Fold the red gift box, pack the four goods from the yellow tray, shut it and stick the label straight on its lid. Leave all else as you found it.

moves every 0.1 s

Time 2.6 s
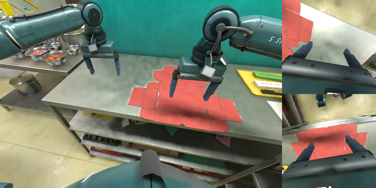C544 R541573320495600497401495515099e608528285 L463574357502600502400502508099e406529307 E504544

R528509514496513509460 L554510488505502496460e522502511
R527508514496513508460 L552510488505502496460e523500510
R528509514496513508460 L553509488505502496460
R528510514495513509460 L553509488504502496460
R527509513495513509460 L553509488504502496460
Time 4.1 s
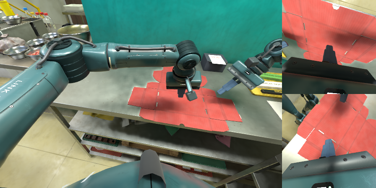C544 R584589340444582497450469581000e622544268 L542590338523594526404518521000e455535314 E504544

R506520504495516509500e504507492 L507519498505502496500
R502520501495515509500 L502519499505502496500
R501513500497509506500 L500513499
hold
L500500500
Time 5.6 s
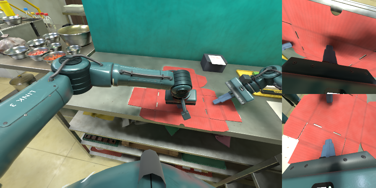C544 R587606342434575504471469590000e623551267 L545606338529590532406521525000e455545315 E504544

R493506497 L493506497
R485505493 L484505493
R474505488 L474505488499499501500
R467506485 L468506485
R463507482 L465506483499499501500e468495502
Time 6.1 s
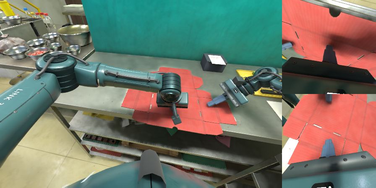C544 R577605338434575505471469590000e624550264 L534606333529590532406522525000e446544316 E504544

R463506482499498500500e503499494 L464507483499499501500
R462506482e501496498 L463506483e467498498
R465504484498499501500 L465506484499499501500
R480489492497505505500 L477506489
R496474502495511508500 L490506494
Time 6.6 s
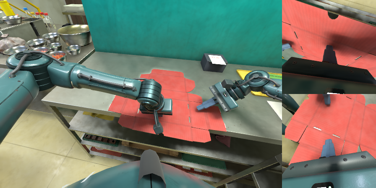C544 R563602332431572505476470592000e626549261 L520606326529590533405522524000e431542315 E504544

R510472514495514511500 L496505493
R519479521495515511500 L496505489
R523486524495515511500 L496505486
R523488525495515511500 L496505486
R521489525495514511500 L497506486
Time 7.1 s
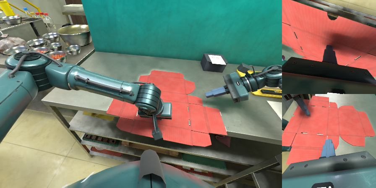C544 R573592343421559520507477597000e626549259 L518606322529590533405521523000e430542315 E504544

R520491525495515511500 L497507487
R515498524495515511500 L497508486
R510506523495515511500 L497509487
R505512523495515511500 L498507487
R504515522496515511500 L498503490
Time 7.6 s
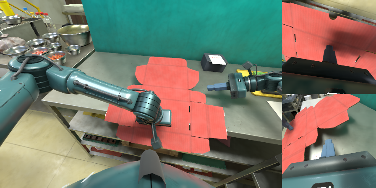C544 R579593354418546535534489593000e624553262 L517608316528590532405521523000e430544315 E504544

R502517521496515511500e495511506 L499502494
R502517519495514510500 Le502499500
R501510513497509506500
R501504504499504502500
R500500500
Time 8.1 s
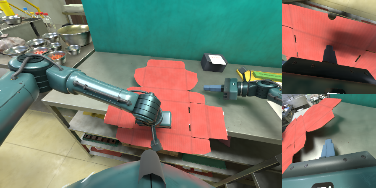C544 R580599362421537548552500585000e622557264 L517608314528591532405521523000e430544315 E504544

hold
L500501500
hold
hold
R486501506500499500500
R472503513
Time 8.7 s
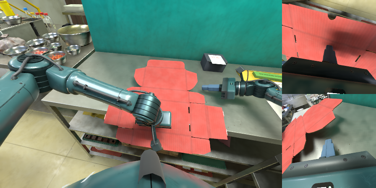C544 R576599364420537548551500586000e622558265 L517608314528591532405521523000e430544315 E504544

R464504515500499500500
R465504515500499500500
R465504515500499500500
R468504515500499500500 L500500501
R480502514 L501499506501499500500
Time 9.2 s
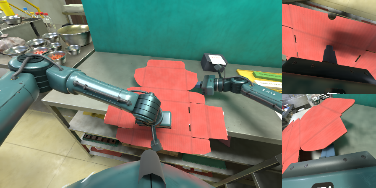C544 R560601371419537546550500587000e615561275 L517608314528591532405521523000e430544315 E504544

R494500513 L502498512503498500500
R502500513 L503497515505497499500
R503500514 L503497515505498499500
R503500514 L503498516506499499500
R503501514 L503499517506499499500
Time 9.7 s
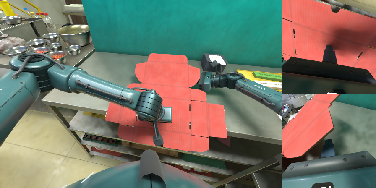C544 R559601379419537546550500587000e609562281 L518606321528587540405520522000e431543315 E504544

R503502515 L504501518507499499500e503497501
R502502515e486498514 L504502520507499500500
R502502515 L504504521506499500500
R502501515 L503505521506498499500
L501506513
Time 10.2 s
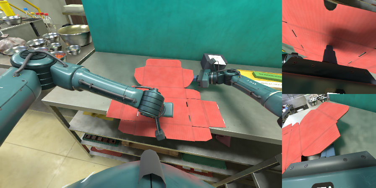C544 R560602386419537546550500587000e601562289 L520605328528583549404520522000e433541316 E504544

R500500504 L500506507502500500500
hold
hold
hold
R490500497500495500500 L500506502500497500500
R481498492500490500500 L500506501501494500500
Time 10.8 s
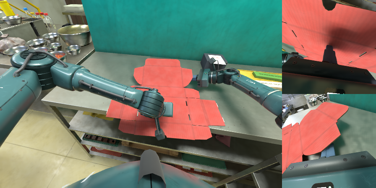C544 R559602386418537544548500588000e599562290 L520605329528582550404519521000e433542316 E504544

R479492489500490500500 L500506500502495500500
R486486489500492499500 L500507499502497500500
R493489492 L500508499501499500500
hold
hold
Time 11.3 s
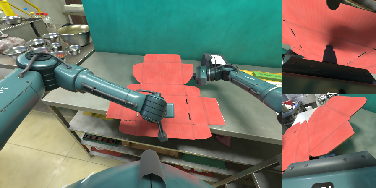C544 R553597381414538534537499593000e600560290 L520604329525580555403519517000e435542316 E504544

hold
hold
R499494498500497500500 L501510504500499501500
R499487495500494500500 L502511508501499501500
R500482491500493500500 L502512512502499500500
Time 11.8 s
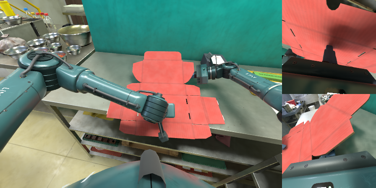C544 R552593380412537529531499595000e600558291 L521604330525579557403518517000e436542316 E504544

R501484489499494500500 L503513514502499500500
R501490492 L502513512502499500500
R500497498
hold
R500500501
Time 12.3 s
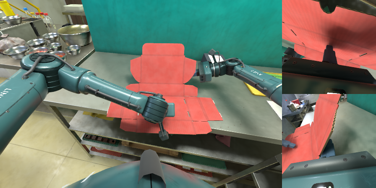C544 R552590377411537526528500596000e603556289 L521605332524577559403518516000e437543316 E504544

hold
hold
R498498488500492498500 L500509502500499501500
R496496474499485497500 L500509501502497501500
R495500468499482497500 L500508501504496500500
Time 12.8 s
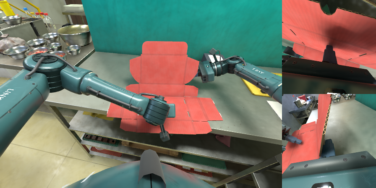C544 R551588370409540513514500599000e603555289 L521605332522575562403517514000e438544316 E504544

R497506467499482498500 L500508500505497500500
R498511468500483498500 L500508500504498500500
R500514469500484498500 L500508500503499501500
R500516473500488495500
R501517476501493491500
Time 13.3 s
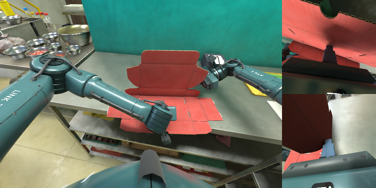C544 R550593354411545489488499599000e605555288 L521605332521570569402516513000e441545316 E504544

R501515480501497489500e516491488
R501513484501501490500
R501512487500502491500
R501510488500502492500
R501507492
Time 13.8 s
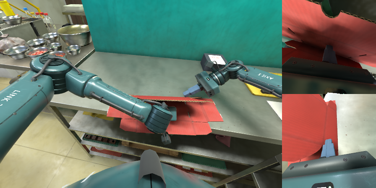C544 R550597347419558492489499599000e612552281 L521605332521570569402517513000e441545316 E504544

R501506498
R502500512498500503500 L499507499
R503496527498501506500 L499506499497500500500
R504499535499503505500 L500505500496500500500
R506505535500505501500 L500505501495500500500
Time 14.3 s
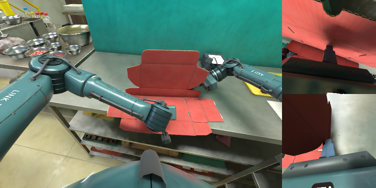C544 R551597356415553492491500600000e606553287 L521605332521571567402517513000e440545316 E504544

R512507529500508498500 L500505504495501500500
R518507523500512496500 L501504507496501500500
R523506520500515495500 L501504506
R525506519500516494500 L501505505498500501500
R522505517500514494500 L501505506
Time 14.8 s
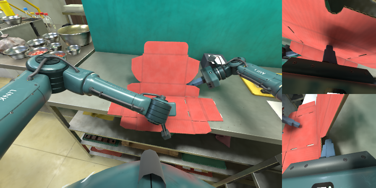C544 R562600368420560511514501599000e604553289 L521605335521574563402517513000e439545316 E504544

R517504513500513494500 L502504510497500500500
R514503512499513494500 L502504512e500499500
R511502511497514493500 L502504512497500500500e500499500
R510501511497514492500 L502505509e501500500
R510501511497515491500 L502505508498500500500
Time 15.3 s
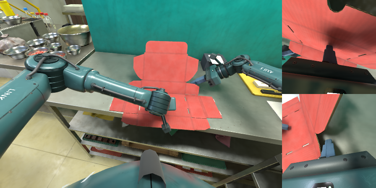C544 R568601373433570526537501593000e608550286 L523606339521576561402518512000e439544316 E504544

R510502511497515491500 L501504506
R509502511497514492500 L501504505498501500500
R506501507498509495500 L501504504
R503500503
hold
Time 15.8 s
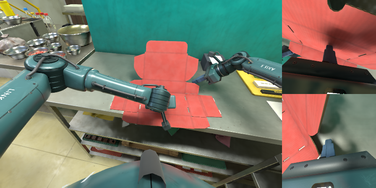C544 R572602377445577534552500585000e609545285 L523606341522577559402518512000e439544316 E504544

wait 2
L500504501
hold
R500502500
hold
R500502501
hold
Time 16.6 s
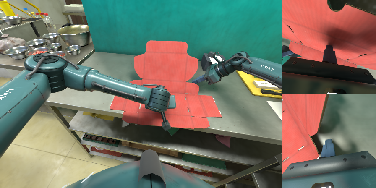C544 R572602377445576534552499585000e609546285 L523606341522577559402518513000e439544316 E504544

hold
R500501483499506499500e517488484 L500506500500502500500
R499502466498512498500 L500508500500505500500
R496500457498513498500
R490500457498509498500 L500508500
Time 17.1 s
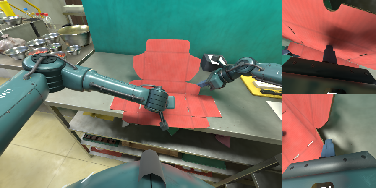C544 R570600364453578541565499576000e619539275 L523606341525576559403518517000e437544316 E504544

R477502461498505499500
R466499473
R460498487 L501508500498501500500
R462500499
R469502507 L500508499
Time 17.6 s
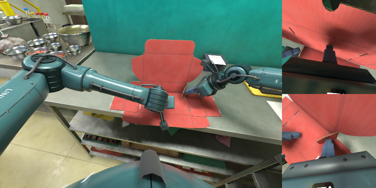C544 R553600354454579541567500575000e620534272 L523606341525577559403518517000e437544316 E504544

R477504513
R484505516
R489505516
R493504510
R498501504500499500500
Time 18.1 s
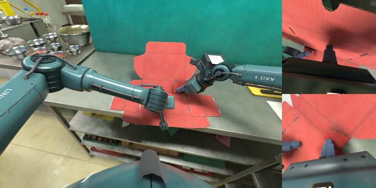C544 R547602360454579541566500575000e614535281 L523606341525576559403518517000e437544316 E504544

R501498492498495497500e500493499 L498497492498500502500
R504495480495491493500 L495484482497499504500
R503493474493488490500e502493497 L492481468498498506500e506482501
R502493475493487489500e498491501 L488489457498498508500e512485501
R499496481494486489500e494489505 L486497451497497510500e516491500
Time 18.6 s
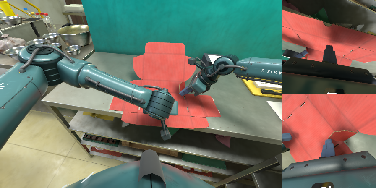C544 R548599350460588525551499586000e614531279 L518600326516581557401509514000e439538316 E504544

R496498487495486490500e490490509 L486500451497497510500e519496500
R493499491495485491500 L489510455498498507500e519504500
R492501494495485491540 L492523462499499504500
R487505501496485491540 L495529476
R482510508497485491540 L498527490
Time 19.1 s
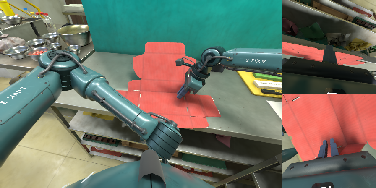C544 R543599347471595508526500597016e607527287 L514608308507583556401500512000e448542316 E504544

R479515512498486493539 L500517498
R480519513499488494500
R487521510500493496500 L500501500
R494520505
R499513501 L501499507
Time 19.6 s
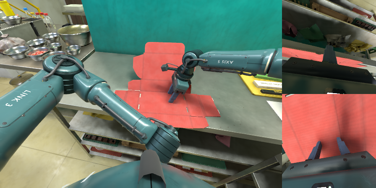C544 R536607353478597503512500599050e594531297 L514611308507583556401500512000e449545316 E504544

L502498516
L502490519
L502480516e494483501
R500511499500499500500 L502474517
L503474522
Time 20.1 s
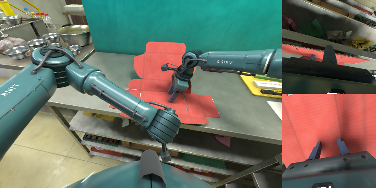C544 R536607353478597503511500599049e594532297 L515604316507583555401500512000e445539316 E504544

L504479527
L504484530
L503492532
L503499533
L503505530
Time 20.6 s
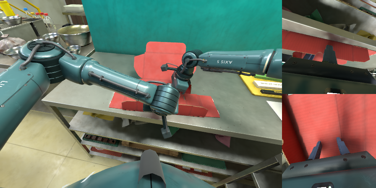C544 R536607353477597503511500599049e594532297 L517599330507583555401500512000e442536316 E504544

L502510525e500502500
L501509516
hold
L498497492
L496491477
